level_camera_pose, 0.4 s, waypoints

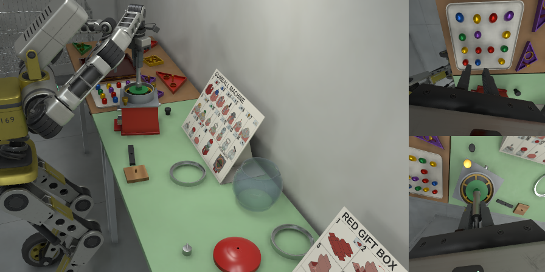R -231 730 1646, 0 100 0, 75 0 -67, 17. L -386 867 1874, 0 100 0, 99 0 13, 26. Base. Camera 1024, 3 54 84, 100 -5 0
R442683662500600500575500433017 L403717718500600500599500513026 B500500500

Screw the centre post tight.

R443683662500600500492500400000 L403717719500600500599500513026
